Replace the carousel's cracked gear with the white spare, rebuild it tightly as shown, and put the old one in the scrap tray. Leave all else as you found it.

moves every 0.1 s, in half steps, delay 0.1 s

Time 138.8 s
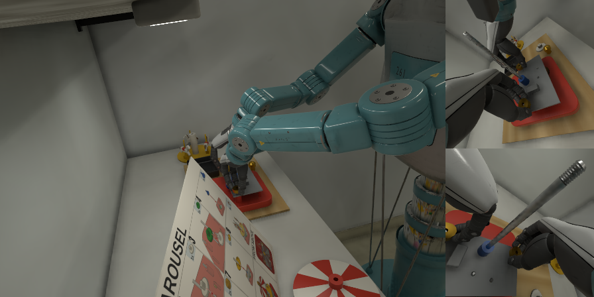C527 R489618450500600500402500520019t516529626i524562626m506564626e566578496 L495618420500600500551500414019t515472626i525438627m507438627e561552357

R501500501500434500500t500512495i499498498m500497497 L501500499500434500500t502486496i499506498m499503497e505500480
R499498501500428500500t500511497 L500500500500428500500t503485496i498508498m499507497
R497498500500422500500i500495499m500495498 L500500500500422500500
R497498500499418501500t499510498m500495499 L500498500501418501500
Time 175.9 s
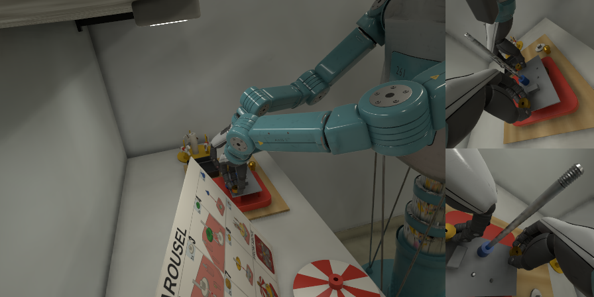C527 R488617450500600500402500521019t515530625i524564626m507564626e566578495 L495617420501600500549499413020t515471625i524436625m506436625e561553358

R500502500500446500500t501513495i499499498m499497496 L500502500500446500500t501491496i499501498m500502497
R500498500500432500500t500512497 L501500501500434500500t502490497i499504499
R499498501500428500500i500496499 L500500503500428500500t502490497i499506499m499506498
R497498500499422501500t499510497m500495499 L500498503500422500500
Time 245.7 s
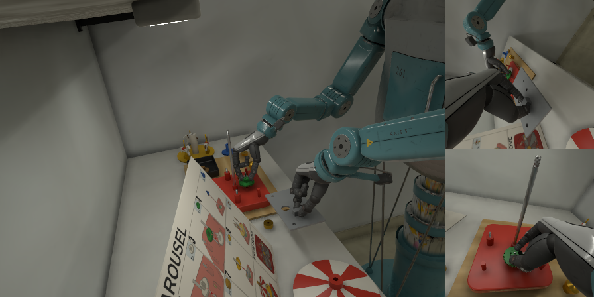C527 R502621438489588454403500523004t515533624i516558625m507544566e588594499 L529612384463593492520500402003t516466623i516441625m506455562e582532310

R500510500
R500508500
R500504500
Rt501504499i500496499m500500501
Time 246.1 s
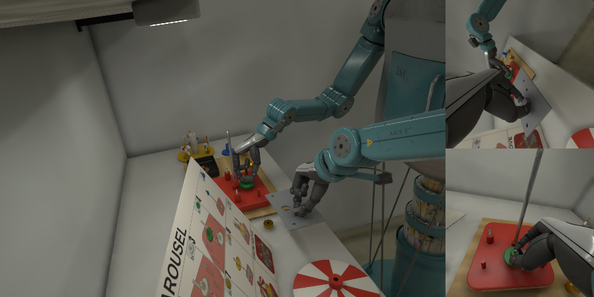C527 R502623437489588454403500523004t515533624i516558625m507544566e588594499 L529612384463593492520500402003t516466623i516441625m506455562e582532310

Rt501505499i500494498m499500500
Rt501506499m500500499
Rt501503499i501497499m500500499 Lt500495499i501508498
Rt499500500i501500500m501500500
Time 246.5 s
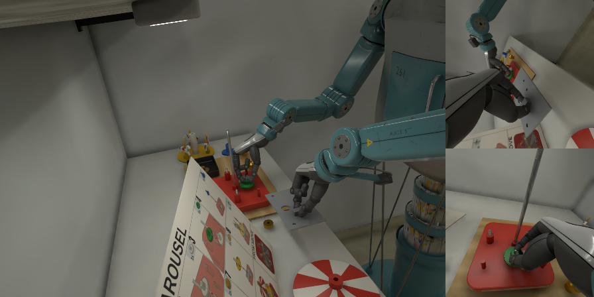C527 R502623437489588454403500523003t515533624i516558625m506544566e588594499 L529612384463593492520500402003t516466623i516441625m506455562e582532310

Rt499499500i500502500m500500501
Rt500498500i500502500
Rt500497500i500503500
Rt500497500i500503500
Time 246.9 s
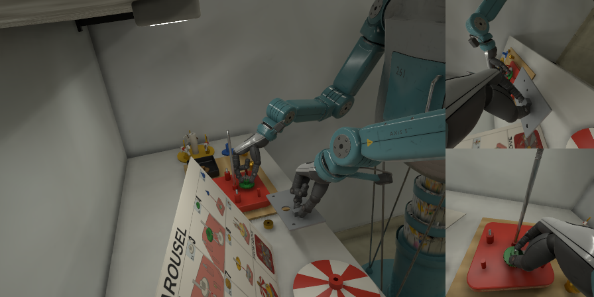C527 R502623437489588454403500523006t515531624i516560625m507544567e588594499 L529612384463593492520500402003t515467624i516442625m506455562e582532310

Rt500491500i499511500m500500502
Rt500490500i499512501m500498504
Rt499490500i498512501m500499504
Rt500496500i499505500m500500505
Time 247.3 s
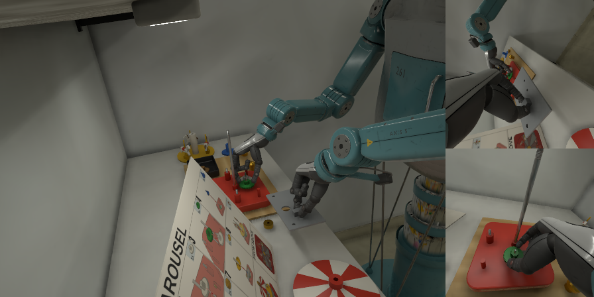C527 R502623438489588454403500523017t515524624i516568625m507544569e588594499 L529612384463593492520500402003t515467624i516442625m506455562e582532310

R501492504t500501500i500499500
R503478511t500503500e496494516
R503464520i500497500m500500501
R503456528
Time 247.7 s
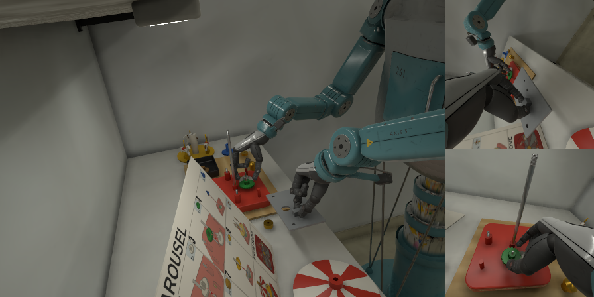C527 R502620439489588454403500523020t515522624i515572626m507544573e588593501 L529612384463593492520500402003t515467624i516442625m506455562e582532310

R501458548m500500501
R494466572500502500500
R487474591499504499500
R486480598
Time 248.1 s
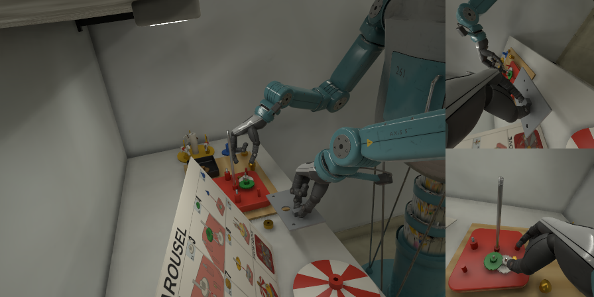C527 R502612451488588455403499524019t515523624i515570625m507543574e588591508 L529612384463593492520500402003t515467624i516442625m506455562e582532310

R486488601500502500500
R486498601500504500500e515476565
R486510601500504500500
R486516601500504500500
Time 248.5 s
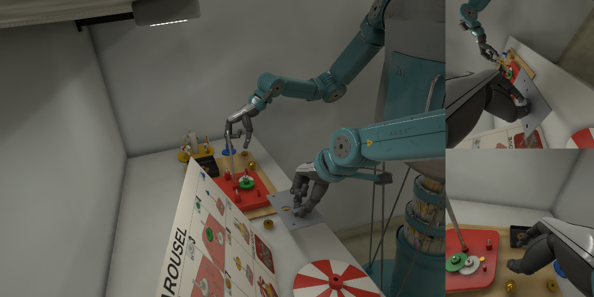C527 R499610472488588454404500526019t515523624i515570625m507543574e590587522 L529613384463593492520500402003t515467624i516442625m506455562e582532310

R484520599500504500500
R484522599500504500500
R486522601
R487520599500504500500 Lt501493499i501506498
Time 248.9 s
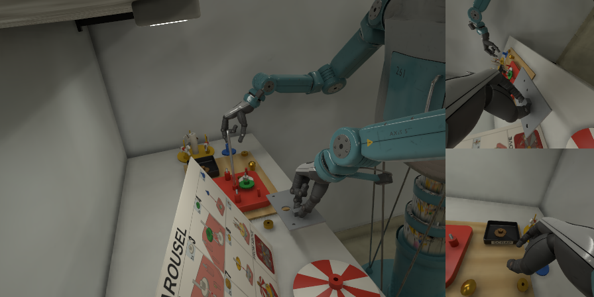C527 R496614494486588454404500529019t515523624i515570625m507543574e594582531 L529612384463593492520500402003t515467624i516442625m506455562e582532310

R487520596
R488520589501504499500
R488516575
R491510552501502501500
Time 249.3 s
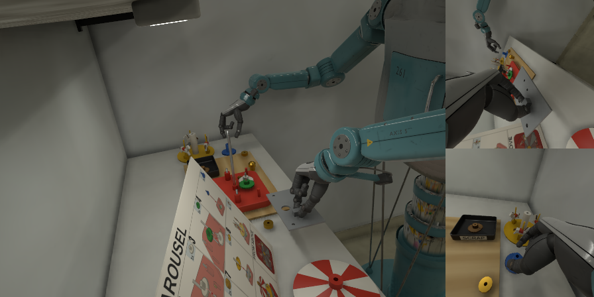C527 R493618514486588455405501531019t515523624i515570625m507543574e595577538 L529612384463593492520500402003t515466624i516441625m506455562e582532310

R496506530
R499502513
hold
hold
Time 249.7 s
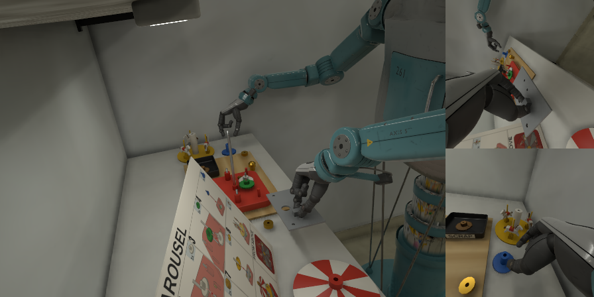C527 R492620519485588455405500531019t515523624i515570625m507543574e595576539 L529612384463593492520500402003t515466624i516441625m506455562e582532310

hold
hold
hold
R501502499
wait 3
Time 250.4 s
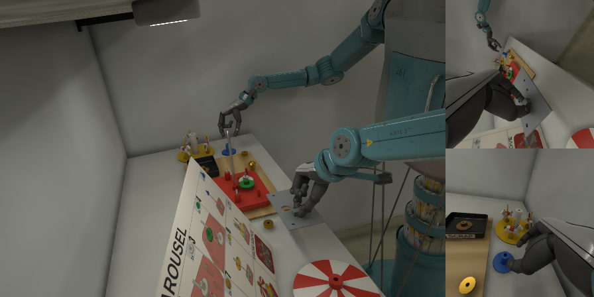C527 R492620519485588455405500531019t515523624i515570625m507543574e595576539 L529612384463593492520500402003t515466624i516441625m506455562e582532310

R497512492
R494526486
R491534480
R491536480
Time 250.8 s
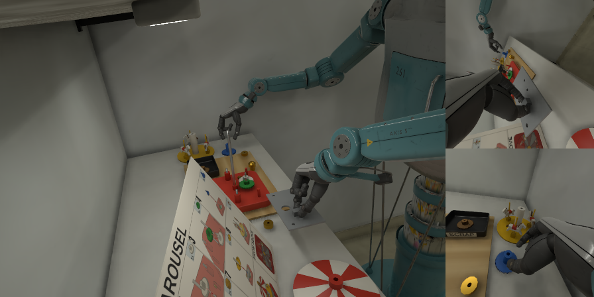C527 R491623517485588455405500531019t515523624i515570625m507543574e595577537 L529612384463593492520500402003t515466624i516441625m506455562e582532310

R493532485
R497526489
R497514494
hold
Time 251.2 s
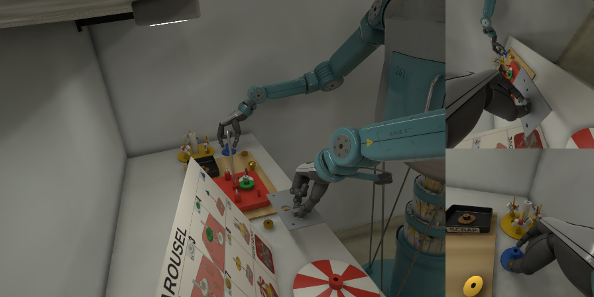C527 R490629514485588455405500531019t515523624i515570625m507543574e593580534 L529612384463593492520500402003t515466624i516441625m506455562e582532310

R500500500499502499500
hold
R500500500500500500500
hold
hold
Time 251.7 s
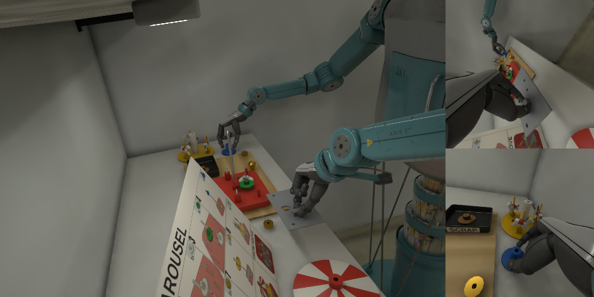C527 R490630514485588455405500532019t515523624i515570625m507543574e592580533 L529612384463593492520500402003t515466624i516441625m506455562e582532310

hold
hold
hold
R500498503
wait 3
R500502500t500505500i500494500
Rt500511500i500489500 Lt502494498
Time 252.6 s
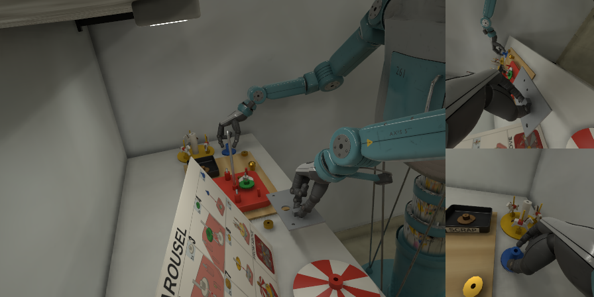C527 R490629514485588455405500532019t515523624i515570625m507543574e592580533 L529612384463593492520500402003t515466624i516441625m506455562e582532310

Rt500511500i501488500
Rt500510500i500494500
Rt500500499i500497499
Rt501504498i501494497m500500499
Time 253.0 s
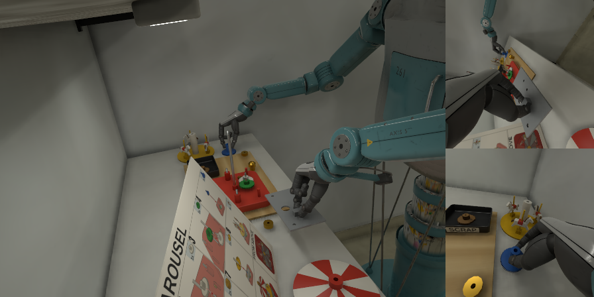C527 R490629514485588455405500532007t515531625i515562626m507543574e592580533 L529612384463593492520500402003t516466624i516441625m506455562e582532310

Rt501507497i502489496m500500497
Rt501510497
Rt501511497m500500497
Rm500500497
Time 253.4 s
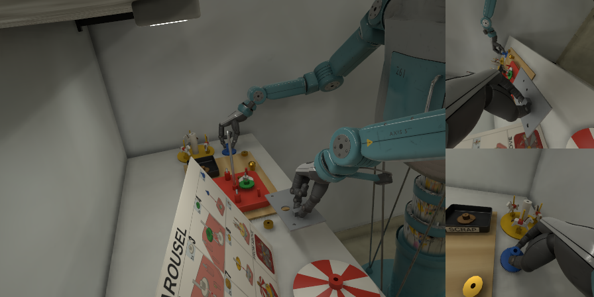C527 R490630514485588455405500532007t515530624i516560625m507544572e592580533 L529612384463593492520500402003t516466624i516441625m506455562e582532310

Rm500500497
Rm500500497
R500492500
R500478500m500500497
R500462494500498500500
